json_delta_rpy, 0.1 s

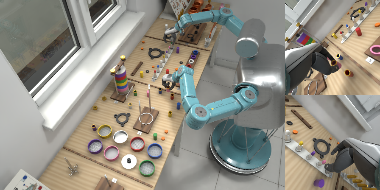R 710 -218 107, 0 0 -100, 100 0 0, 24, tips 15 20 124, 15 74 126, 6 44 75. L 563 198 98, 1 0 -100, -99 16 -1, 7, tips 15 -32 124, 15 -64 125, 6 -44 68. Base. Camera 257 1118 1177, 30 -57 -76, -91 -41 -5

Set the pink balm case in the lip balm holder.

{"left": {"position": {"x": -6.9, "y": -22.2, "z": 0.9}, "rotation": {"roll": 0.2, "pitch": 0.0, "yaw": -1.4}, "grip": 0.00, "middle": {"middle_x": 0.1, "middle_y": -0.1, "middle_z": -1.7}}}
